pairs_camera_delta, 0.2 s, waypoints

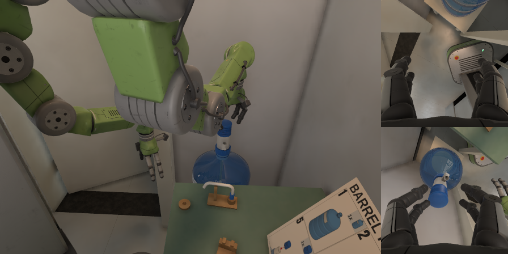R 141 -23 858, -4 79 62, -89 26 -38, 64, tips 18 -40 147, 18 40 146, -18 40 147, -18 -40 146. L -170 167 969, 2 84 54, 47 47 -75, 126, tips 18 74 147, 18 -74 147, -18 -74 147, -18 74 147. Base. Camera 636, -1 -84 -54

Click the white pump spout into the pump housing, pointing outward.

R: position x=-2 y=+40 z=-43 rotation rx=+2.7 ry=-14.3 rz=-6.5 grip=-1 thumb thumb_x=+0 thumb_y=+0 thumb_z=+0 index index_x=+0 index_y=+0 index_z=+0 middle middle_x=+0 middle_y=+0 middle_z=+0 ring ring_x=+0 ring_y=-1 ring_z=+0 | L: position x=+0 y=+0 z=-1 rotation rx=+0.1 ry=+0.0 rz=+0.1 | base forward=+0 left=+0 turn_left=+0.0
